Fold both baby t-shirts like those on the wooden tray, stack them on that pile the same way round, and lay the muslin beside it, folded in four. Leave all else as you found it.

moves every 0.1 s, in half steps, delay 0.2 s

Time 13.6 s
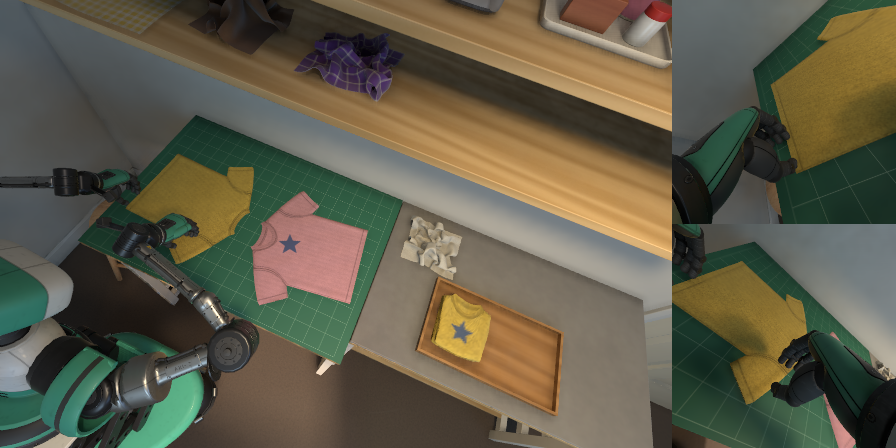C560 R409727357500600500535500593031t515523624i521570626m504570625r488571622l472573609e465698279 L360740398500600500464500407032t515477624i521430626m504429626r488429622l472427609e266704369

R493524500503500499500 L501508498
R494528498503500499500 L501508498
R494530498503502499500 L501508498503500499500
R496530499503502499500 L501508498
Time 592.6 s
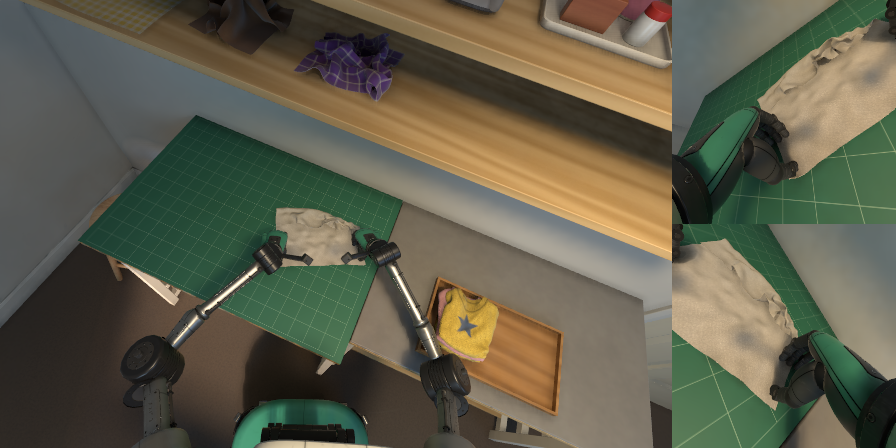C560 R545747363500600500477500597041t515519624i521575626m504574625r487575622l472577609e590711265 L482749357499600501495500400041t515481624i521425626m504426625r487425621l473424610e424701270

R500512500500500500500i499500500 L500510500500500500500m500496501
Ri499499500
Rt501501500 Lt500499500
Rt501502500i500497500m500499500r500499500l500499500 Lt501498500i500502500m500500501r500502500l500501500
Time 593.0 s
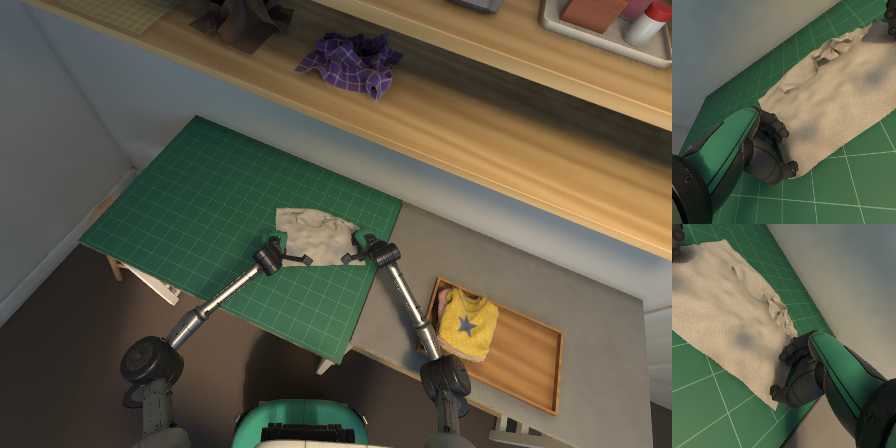C560 R545747363500600502477498597041t515519624i521576626m504574626r487575622l472577609e590712264 L482749357499600502495502400041t515481624i521426625m504425626r487425621l473424610e423702269

R501512498t501507499i500496499m500498499r500494500l500494500 L498510499t501495499m500502499r500505500l500505500
R502512497t501515498i500493499m500495499 Lt501485498i500506500m500505499r500505500
Rt502524494i500489497m500493498 L498510496t502476494i500511498m500508498r500504500l500504500
R502510497t502524493i500489497m500493498r500497500l500497500 L498508496500500500500t502476494i499511498m500507499r500503500l500502500
Rt502517495i500491498m500493499r500496500l500496500 L499508497t502484495i499510498m500507499r500504500l500504500
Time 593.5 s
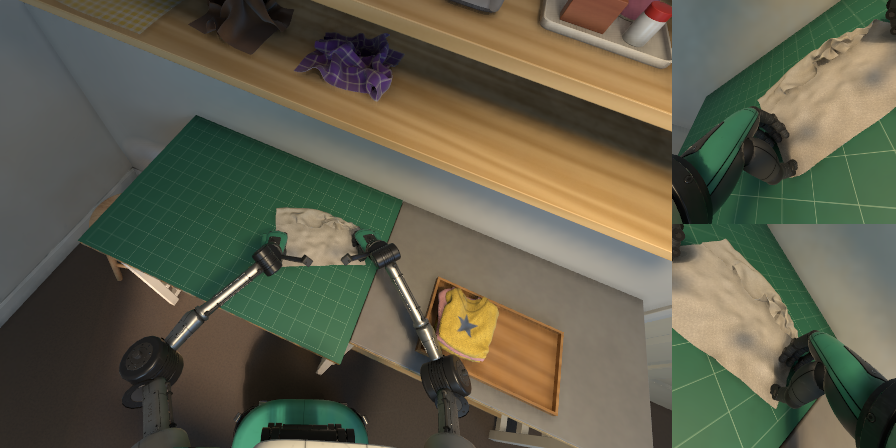C560 R545747363500600501477499597034t515523624i521571625m504572625r487570622l472572609e590712264 L482749357499600502495502400035t515477623i521428625m504427625r487429621l473428610e423702269

R503508495t501506499r500496500l500495500 L499508494t501494499m500506500r500505500l500505500
R503508495502500501500t500500501m500496501r500496500l500496500 L500506493500500500500t500501502r500506500l500506500
R502508494t499498502i500498501m500497501r500496500l500496500 L499508494t499505503i500501501r500505500l500505500
R502510494t499495502i500500501m500498501r500496500l500496500 L499508494500500500500t499506503i501500501m500501501r500504500l500504500
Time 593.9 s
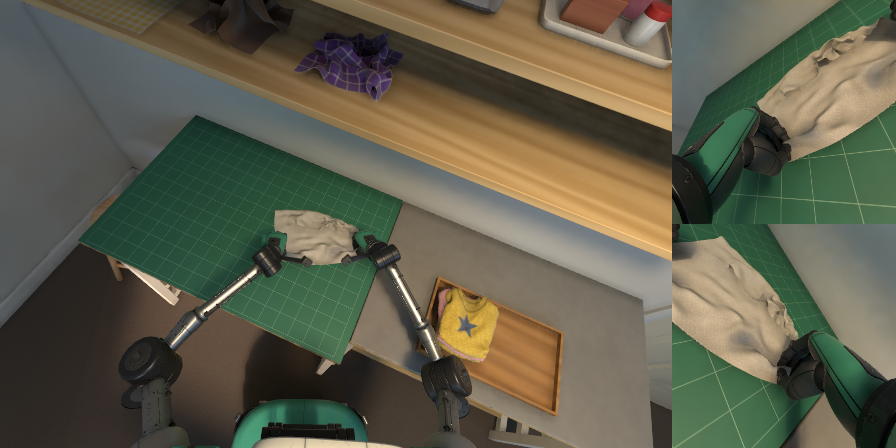C560 R545748363500600502477498597001t517546618i521560622m504564623r487566622l473568609e591712264 L482749357500600502495502400002t517454618i520440623m504436623r487434621l473432610e422702269

R502510494t499496502i500499501m500498501r500496500 L499508494t499506502m500501501r500503500l500504500
R503512495500500500500t499496502i500500501r500497500l500497500 L499510494t499505502i501499501r500503500
R503512495t500499501 L499510494500500500500t499502501m500502501
R504512493t500503500i500498500m500498500r500498500l500498500 L497512493t500499500i500501500
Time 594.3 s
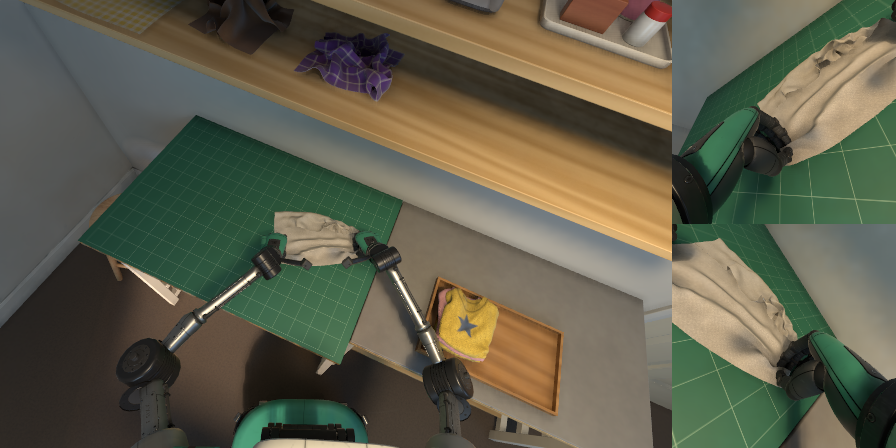C560 R545748362499600503477497597004t516542620i521559623m504562624r487561622l473563609e592713262 L482749356500600504495504400006t516460621i521440624m504438624r487440621l473438610e422702268

R503514492t501505499i500496499m500497500l500498500 L497512493t500496499i500503499m500503500r500501500l500501500
R503514495500500500500t501508497i500494498m500496499r500498500 L499512494499498502500t501490496i500506498m500505499r500501500
R503512495t501509496i500494498m500495499r500498500l500498500 L499510494t501488495i499506498m500505499l500502500
R504512493t501510496i499493498 L500510493500500500500t501487495i499507498m500505499r500501500
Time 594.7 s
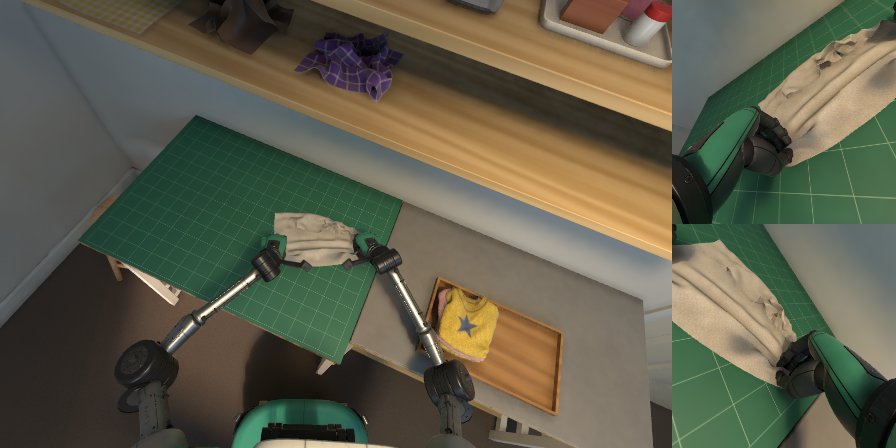C560 R546748361499600504477496597001t516543621i521558624m504560624r487558622l473560609e593714261 L482749355500600505495505400005t516460622i521441624m504439624r487442621l473439610e421703267

R503512492500502500500t501511495i499492497m500496499 L497510493r500501500
Rt501512495i499491497r500499500l500499500 L497510493500500500500t502488495i500508497m500504499r500502500l500501500
R503512495500500500500t502512495i500490497m500497500l500499500 L497510493t502488495i500510497r500502500l500502500
R503512495r500499500 L499510494502500501500t502487495m500504499r500502500
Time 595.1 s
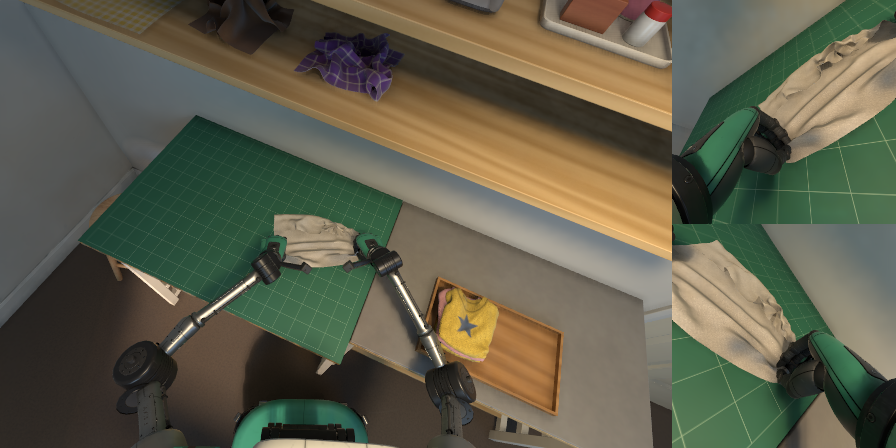C560 R546748360498600506477494597000t516545620i521558624m504556623r487556622l473558609e594715260 L482749354500600506495506400000t516455620i520442624m504444623r487443621l473441610e420703267

R504512493501500498500t502513494i499489496m500496499r500498500l500498500 L499510494502500501500
Ri499488496 L498512496502500501500t502487494i499511496m500504499r500502500l500501500
R502512497 L499512497t502486494i499512496m500505499l500502500
Rt502513494
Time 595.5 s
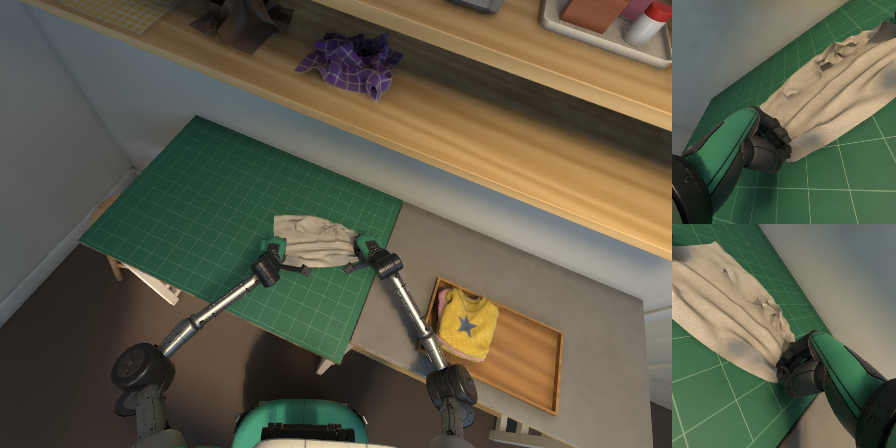C560 R546748360498600508477492597000t516546620i521558624m504555624r487555622l473557609e595715259 L482749354500600508495508400000t516454621i521442624m504444624r487445621l473443610e419703266

R503512499497500501500m501496499 L498510499r500501500
Rr500499500l500499500 Lt502485493i500513496m501505498r500501500l500501500
Rt502514494i499488496
Lr500501500
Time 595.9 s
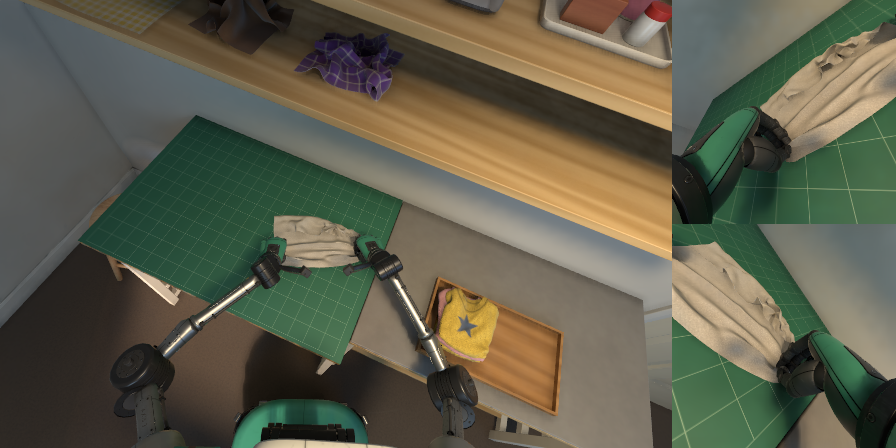C560 R546748359498600508478491597000t516546621i521558624m504555624r487554622l473556609e595715259 L482749353500600509495509401000t516454621i520442625m503445624r487447621l473445610e419704265

Li499513495l500501500
Ri499487495m500496498l500499500 Lm500505498r500501500
R501512498498500499500t502515493r500499500
R501506498 L498504499
R503498499 L499496497
R503486499 L498484499
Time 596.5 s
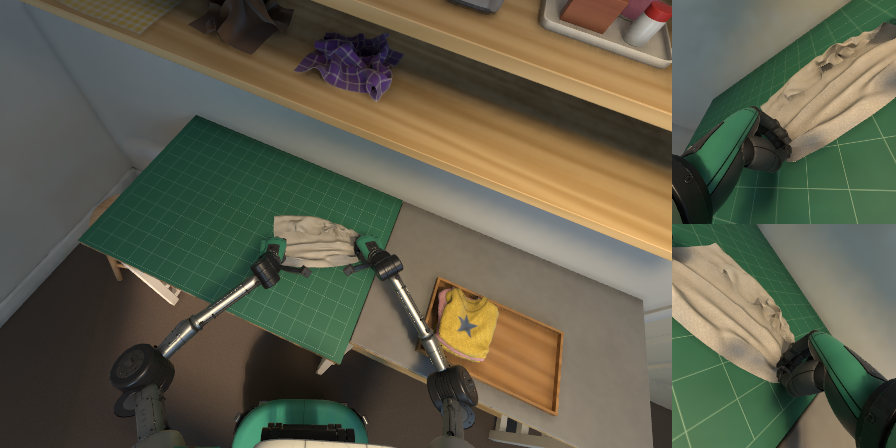C560 R546748359498600509477491597000t515546621i520558625m504555624r487553622l473554609e595716259 L482749353500600509495509401000t516454621i521442625m504446624r487448621l473446610e419703265

R500474500501500498500 L500474500
R500468500503500499500 L501468498501500498500t502484493
R500472500 L501468498
R500476500 L499474502
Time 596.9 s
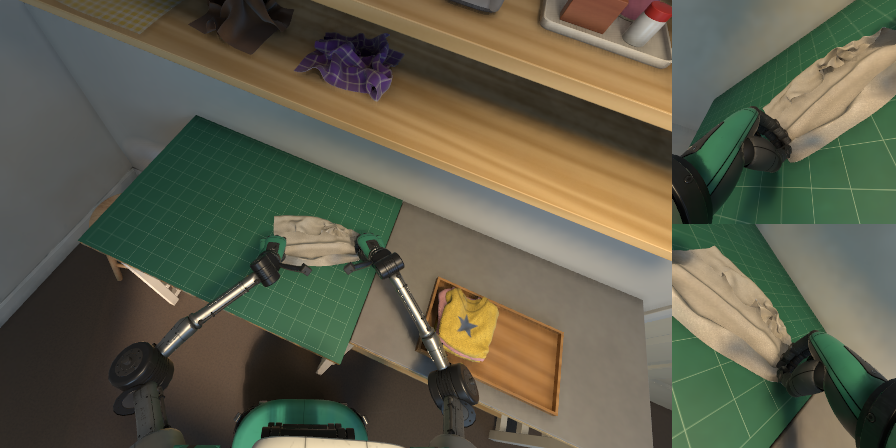C560 R546744359498600509477491597000t515546621i520558625m504555624r487552622l473554609e595715259 L482746353500600508495508400000t516454621i521442625m504446624r487448621l473446610e418703266

R498480499 L499482502i500514495m501505498
R498488499 L500490500t502484492r500501500l500501500
Li499514495
Lm500505498
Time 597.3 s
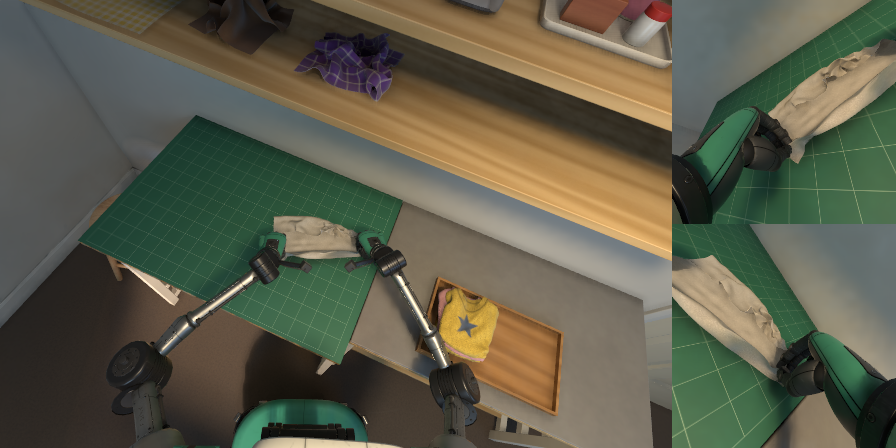C560 R546739359498600509477491597000t515546621i520558625m504555624r487552622l473554609e596714260 L482741353501600509495509401000t516454622i522442625m504446624r487448621l473446610e418701266

Lt501483492
Li499514495m500505498
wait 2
Lm500505498r500501500l500501500
hold
R500498500 Li499514494
R500490500502500501500 L500492500m501505497
R501478498 L500482500502500501500t502482491
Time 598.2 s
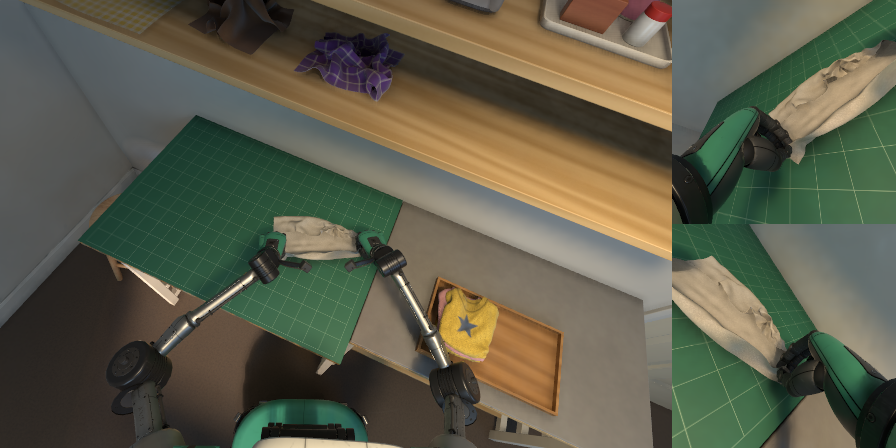C560 R546739359498600509477491597000t515546621i520558625m504555624r487552622l473554609e596713260 L482740353500600509495509401000t516455622i521443625m504447625r487450621l473448610e418701266

R501470498503502499500 L500476500
R499466497 L500474500
R499464494502502501500 L499470502501502498500
R499462494502504501500 L499468502t501482492
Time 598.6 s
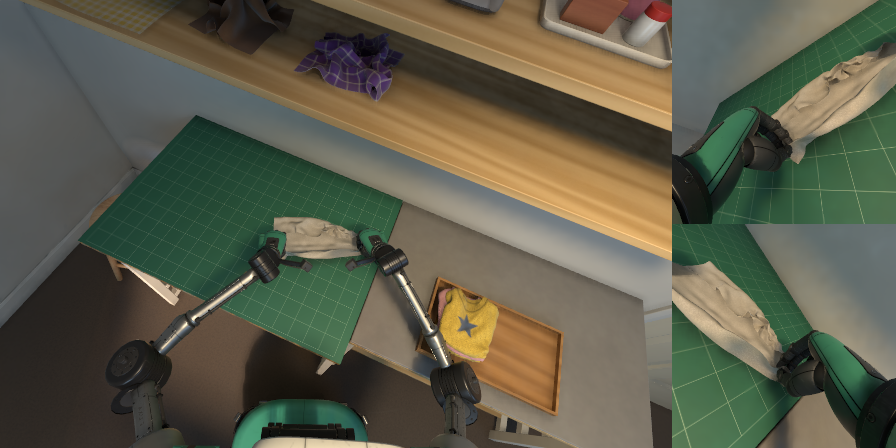C560 R546735359498599510478490597000t515546621i520558625m504555624r487552622l473554609e596713261 L482738353500600510495510401000t517455622i522443625m505448624r487450621l473448610e418700267

R499460494 L497468501502504501500
R497458493500504500500 L497466501502504501500
R497456491500504500500 L497462501503504499500e492480505
R496454488502506501500 L497460501501504498500
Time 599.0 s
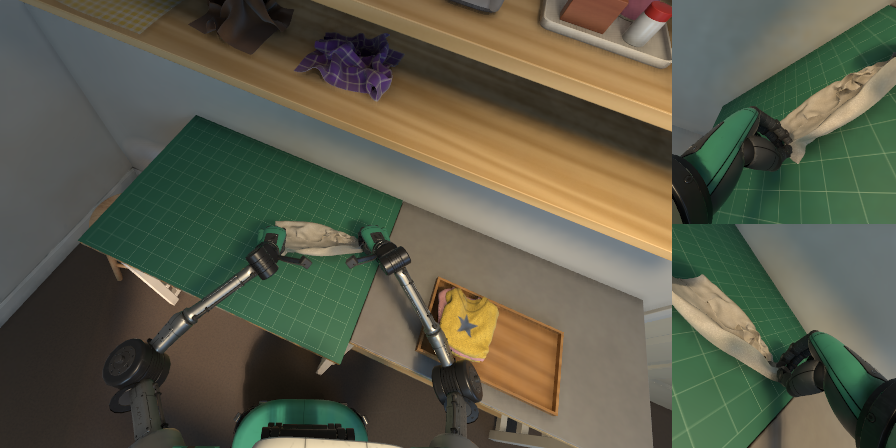C560 R546728358498599511480488597000t515546621i520558625m504555624r487552622l473554609e597711262 L482731354500599510494510401000t517454622i522443625m505447624r487450621l473448610e417698267

R496452488502506501500 L497458501500506500500
R496452488502506501500 L497458501502506501500
R495452485500508500500 L494456501503506499500
R493450481501510498500 L493456500501506498500
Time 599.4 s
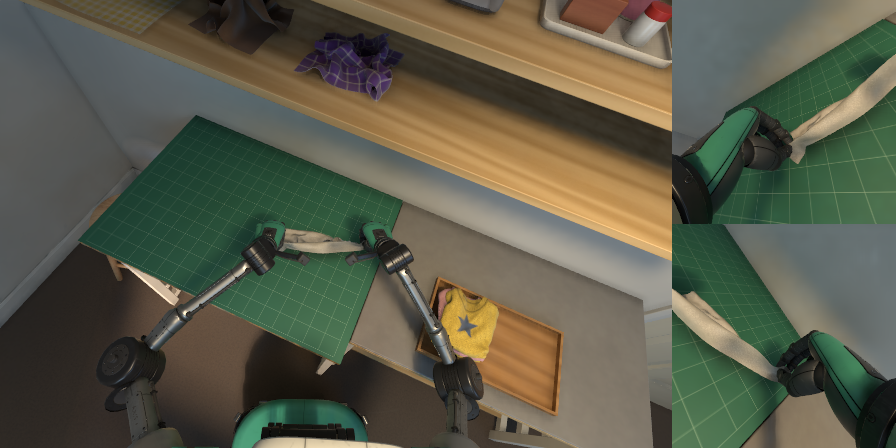C560 R545718356498599512484488598000t515546621i520558625m504555624r487552622l473554609e597709263 L481723354501599511490511401000t517454622i522443625m505447624r487450621l473448610e416694268

R489448476501510498500 L492454502500508500500
R487448472502510501500 L490450501502510501500
R486450470502512501500e497482512 L489450498503510499500
R486450467500514500500 L489448498501512498500
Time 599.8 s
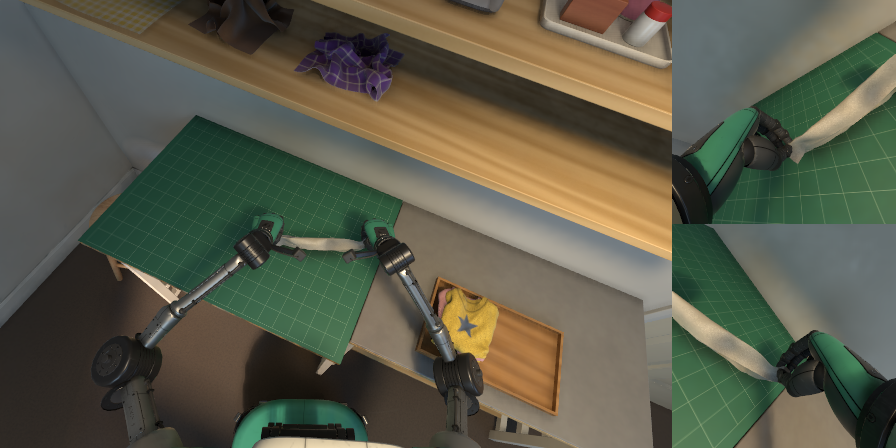C560 R544708352499599513490487599000t515546621i520558625m504555624r487552622l473554609e596706266 L480714355502599512486513402000t517454622i522443625m505447624r487450621l473448610e415691269

R483452463500516500500 L488448497500514500500
R482456462500516500500 L485452497500514500500
R482462462500516500500 L485454497503514499500
R480466461500516500500 L488456497501516498500
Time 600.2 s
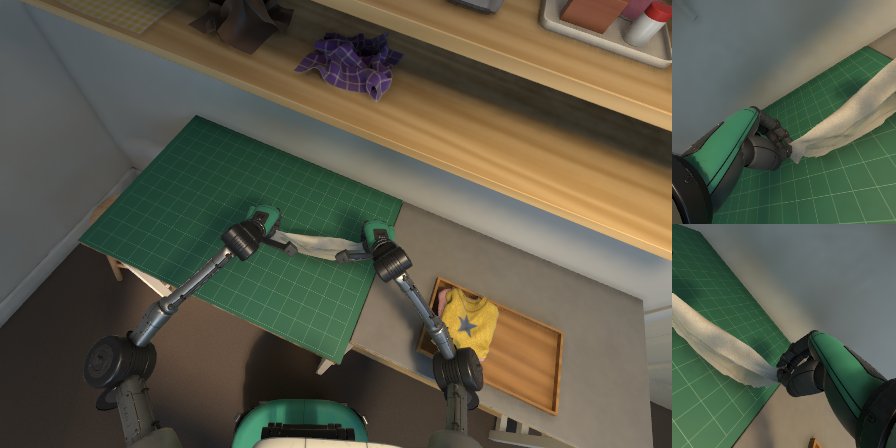C560 R541697345500599514500486599000t515546621i520558625m504555624r487552622l473554609e594703268 L477703354503599513477513404000t517454622i522443625m505447624r487450621l473448610e413687269

R480470461498516499500 L489460495500516500500
R480472461498516499500 L490464493500516500500e492480497
R480474461500516500500e487474516 L490468493500518500500
R476474460500514500500e522432517 L492470495500518500500
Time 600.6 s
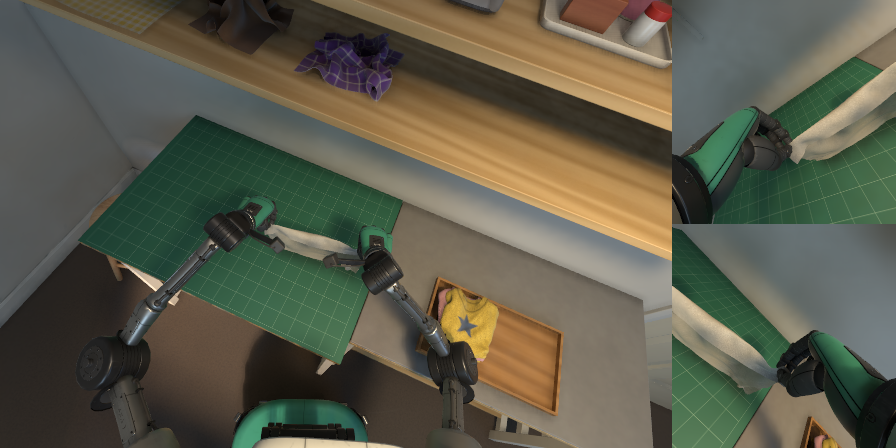C560 R537690337501599515512485598000t515546621i520558625m504555624r487552622l473554609e590700271 L475694354505599513466514407000t517454622i522443625m505447624r487450621l473448610e411684268

R476478460500516500500e544398517 L492476495500518500500
R480478461500516500500e540386512 L492476495501518498500
R480484461497516501500e523394508 L493480493501518498500
R479484463497516501500e512400503 L493480493500518500500
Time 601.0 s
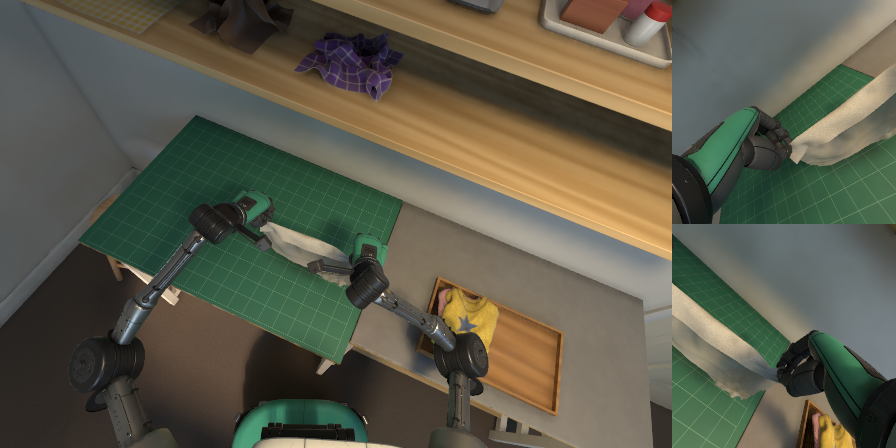C560 R532685329503599515523485596000t515546621i520558625m504555624r487552622l473554609e593687275 L473688353506599513455514412000t517454622i522443625m505447624r487450621l473448610e410681268

R480486465497516501500e502412501 L493484493500518500500
R480488465499514502500e494422498 L494484494500518500500
R479492467499512502500e491432496 L495488492500516500500
R481490471500512500500e486440496 L495488492500516500500
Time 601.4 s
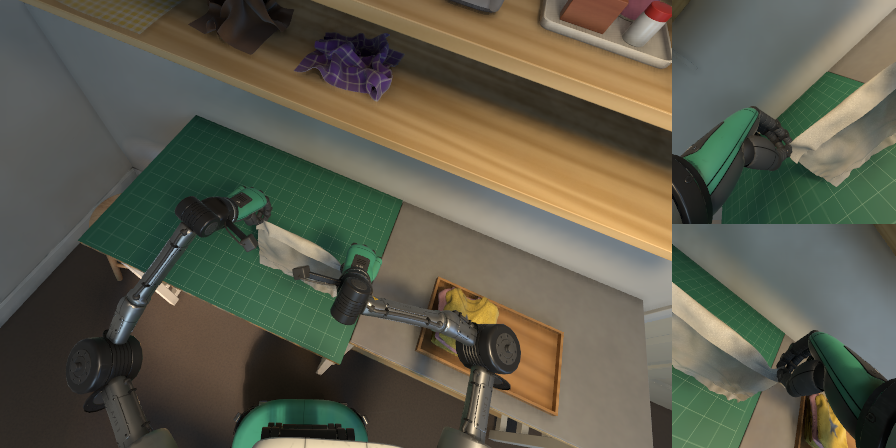C560 R528682321505599514535485593000t515546621i520558625m504555624r487552622l473554609e596667276 L471684351508599512443515419000t517454622i522443625m505447624r487450621l473448610e410680268

R482492472500512500500e483448496 L494492494500514500500
R485496476498510499500e483456496 L496494495500512500500
R491498485497506501500e489476498 L499496497500508500500
Re497488498
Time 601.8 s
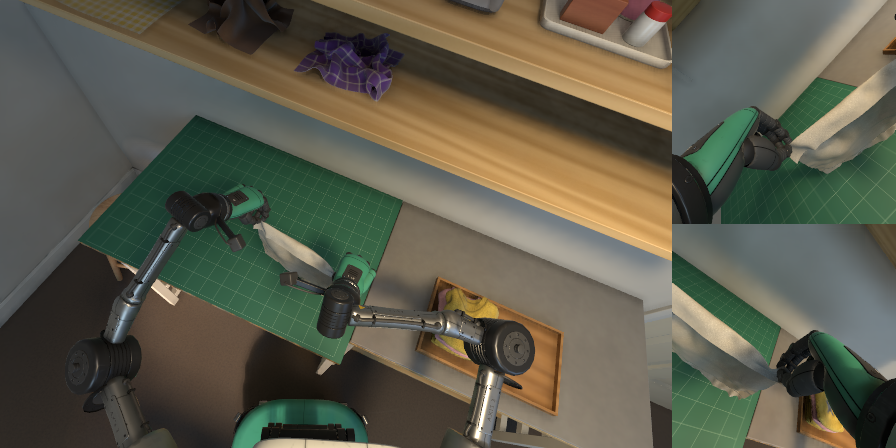C560 R524680314506599514543485589000t515546621i520558625m504555624r487552622l473554609e593654275 L470682350509599511434514426000t516454622i522443625m505447624r487450621l473448610e410679268

L501502498
R500498500
hold
hold
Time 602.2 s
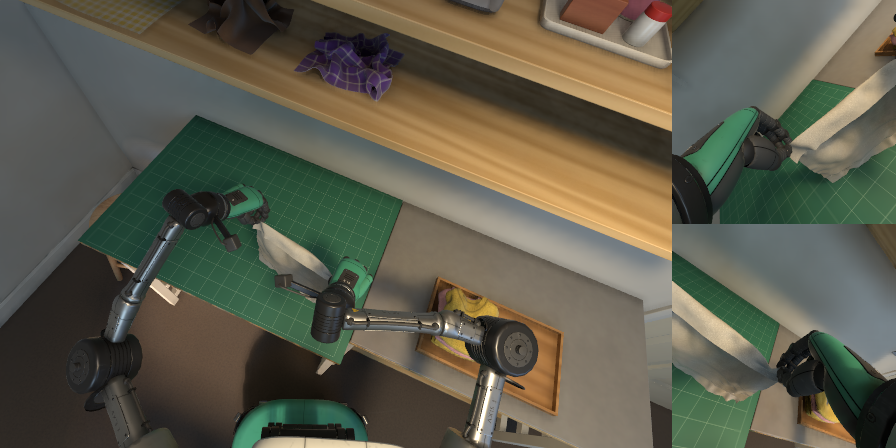C560 R522680312506599513546486588000t515546621i520558625m504555624r487552622l473554609e592650274 L470682350510599510432514428000t516454622i522443625m505447624r487450621l473448610e410680268

hold
hold
hold
hold
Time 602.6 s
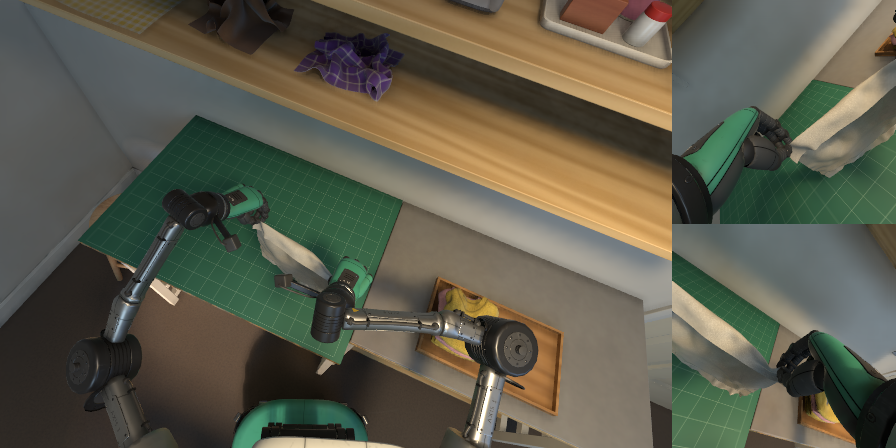C560 R522680312506599513546486588000t515546621i520558625m504555624r487552622l473554609e592650274 L470681350510599511432514428000t516454622i522443625m505447624r487450621l473448610e410680268

hold
hold
hold
hold
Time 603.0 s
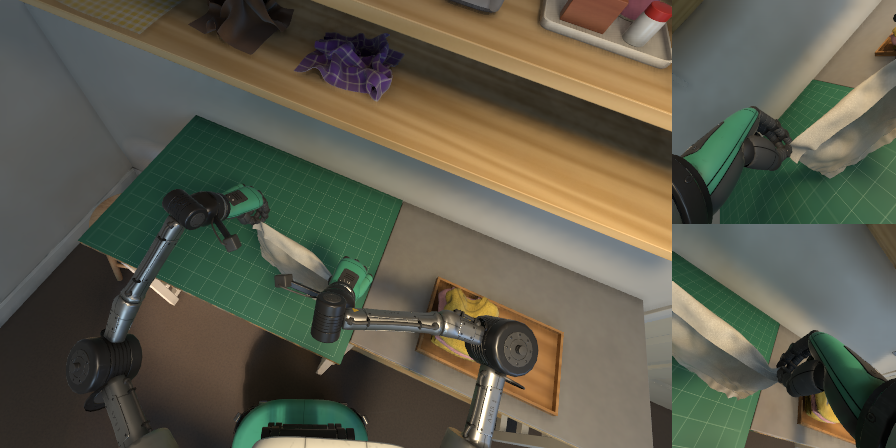C560 R522680312506599512546486588000t515546621i520558625m504555624r487552622l473554609e592650274 L470682350510599510432514428000t516454622i522443625m505447624r487450621l473448610e410680268

hold
hold
hold
hold
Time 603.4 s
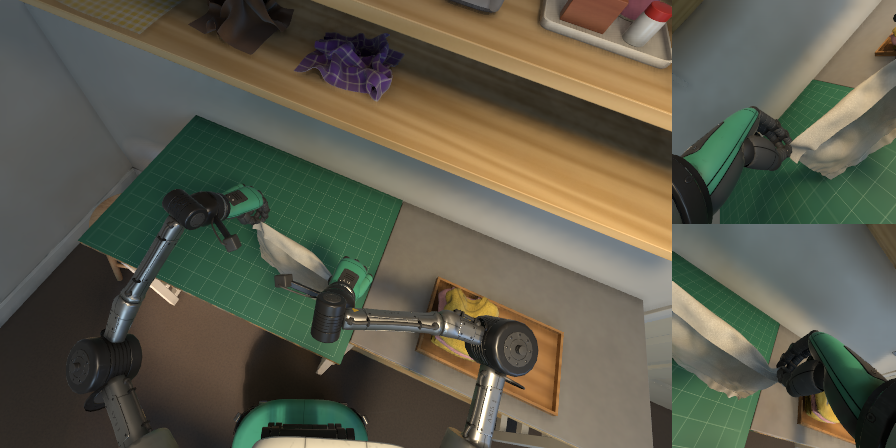C560 R522680312506599512546486588000t515546621i520558625m504555624r487552622l473554609e592650274 L470682350510599510432514428000t516454622i522443625m505447624r487450621l473448610e410680268

hold
R500500500
R504504505501500498500 L502504504
R506510509e506492494 L506512509
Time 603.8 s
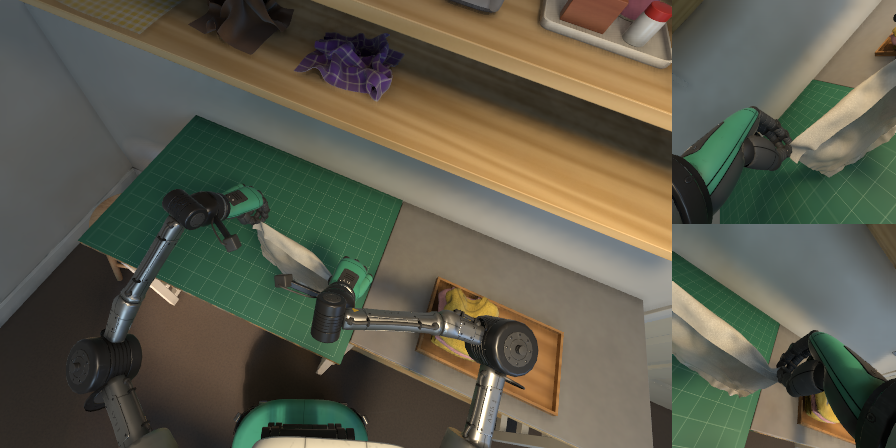C560 R522680312506599513546486588000t515546621i520558625m504555624r487552622l473554609e592650274 L470682350510599510432514428000t516454622i522443625m505447624r487450621l473448610e410680268

R508514513e510488492 L510516511
R509514515503500499500e510488492 L510516514
R511518517e509494494 L512518515501500498500
R511516517e510490492 L512516518
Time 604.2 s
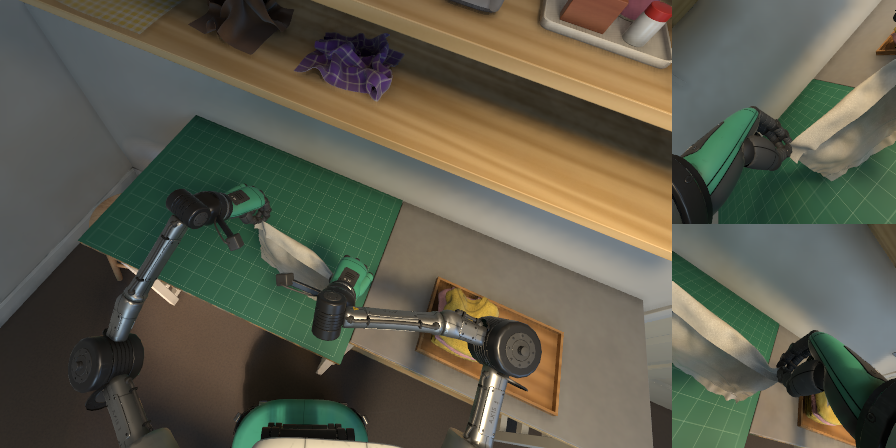C560 R523682314507599513546485588000t515546621i520558625m504555624r487552622l473554609e593649274 L471683351510599510432514428000t516454622i522443625m505447624r487450621l473448610e411680268

R511516519501500498500e507488493 L513518520503500499500
R515516521503500499500e510480488 L513516520504500498500
R517520521503500499500e509484489 L516520520
R517520521503500499500e509496494 L519520522503500499500
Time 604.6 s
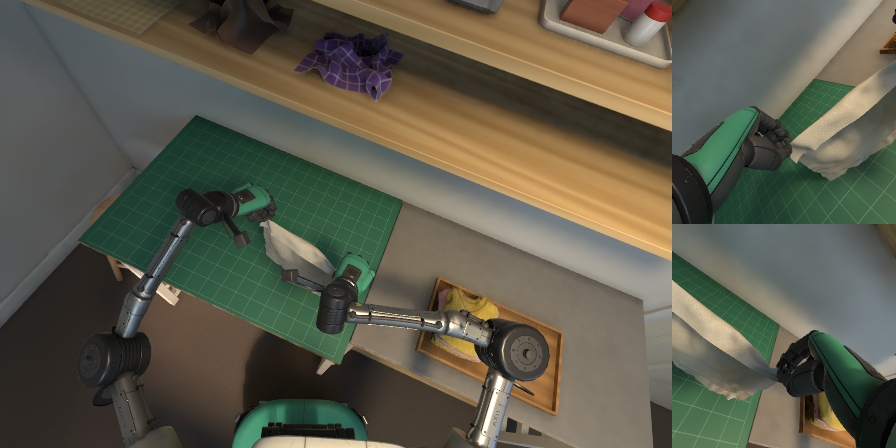C560 R526686318508599514546484588000t515546621i520558625m504555624r487552622l473554609e595647272 L474687355511599511432515429000t516454622i522443625m505447624r487450621l473448610e413681270

R518518524504500498500e509502497 L519518526504500498500
R520524525 L517524525
R519524526503500499500 L517524525502500497500
R518524524504500498500 L517524525504500498500
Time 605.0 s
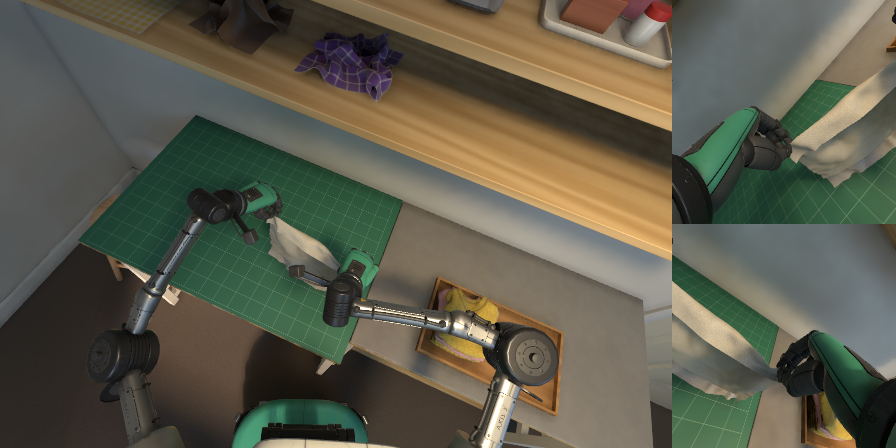C560 R529690323509598516545482587000t515546621i520558625m504555624r487552622l473554609e597645271 L477692360512598513432518429000t516454622i522443625m505447624r487450621l473448610e416683272

R518526524504500498500 L520526525504500498500
R518526524503500499500 L518526524504500498500
R518528524503500499500 L517528525
R518528524 L517528525502498497500
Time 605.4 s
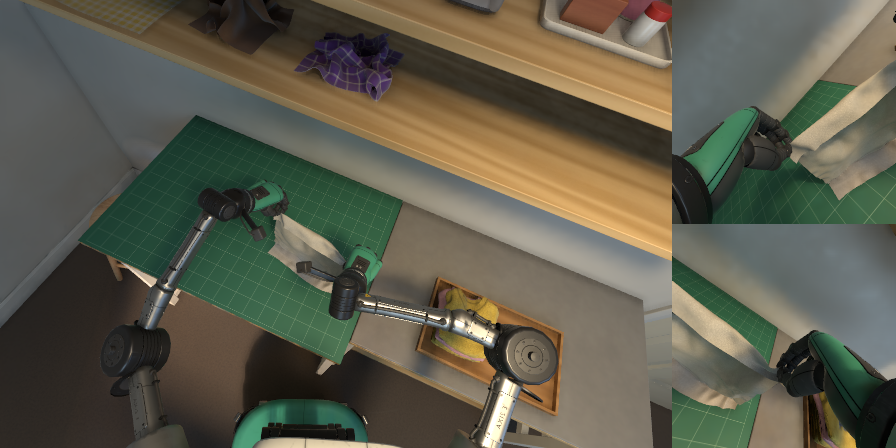C560 R533695328510598518545479587000t515546621i520558625m504555624r487552622l473554609e599648271 L481697365514598515432520429000t516454622i522443625m505447624r487450621l473448610e421685274

R518530524504500498500 L520528525
R518530524 L518530524504500498500
R518528524504500498500 L515528524
R518528524 L515528524504500498500
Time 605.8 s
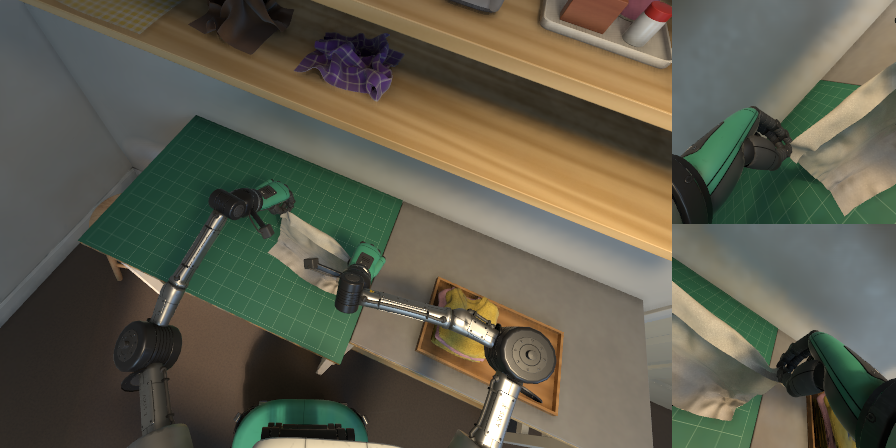C560 R537702334511597520545477586000t515546621i520558625m504555624r487552622l473554609e601652271 L485703371516598516433522429000t516454622i522443625m505447624r487450621l473448610e426687276

R516528523506500499500 L516526523504500498500
R515528521 L516526523504500498500
R516526520503500499500 L516524523504500498500
R516524520503500499500 L515524521504498498500
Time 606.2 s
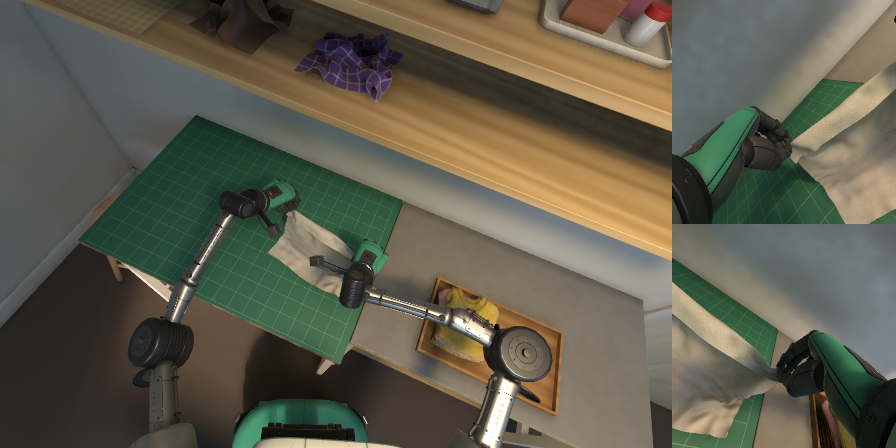C560 R541708339512597522545475586000t515546621i520558625m504555624r487552622l473554609e602655271 L489710376517597518433525430000t516454622i522443625m505447624r487450621l473448610e431688278

R514524519504500498500 L514522519504498498500
R512522518504500498500 L512522518
R511520517 L511520517502500497500
R512520515503500499500 L512520515
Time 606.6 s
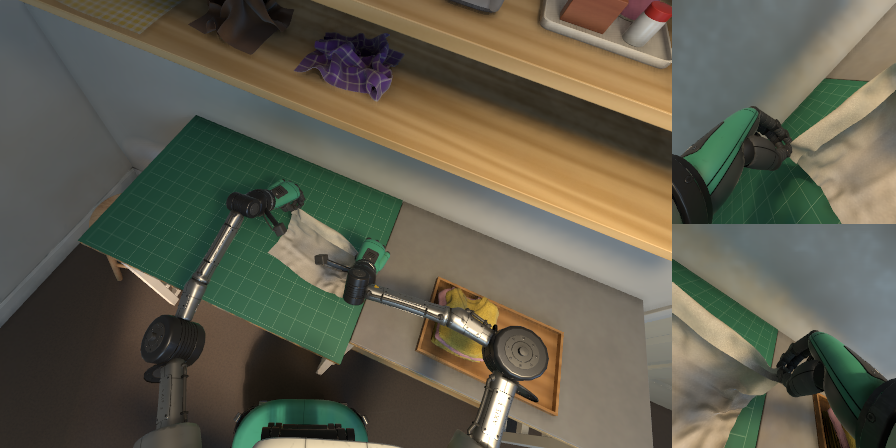C560 R544713343513596524545472585000t515546621i520558625m504555624r487552622l473554609e602658271 L492715381518596520433527430000t516454622i522443625m505447624r487450621l473448610e436690279

R510520514503500499500 L510520514504500498500
R510516511504500498500 L510516514
R510514511 L508514513
R508514510503500499500 L508512510501500498500
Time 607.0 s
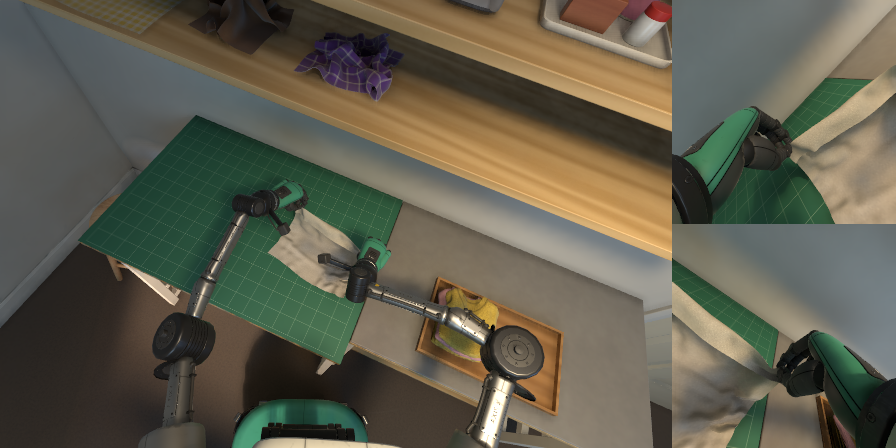C560 R547718347514596526544471585000t515546621i520558625m504555624r487552622l473554609e602661272 L495720384520596521434529431000t516454622i522443625m505447624r487450621l473448610e441690280

L504508505
R502502501
hold
hold
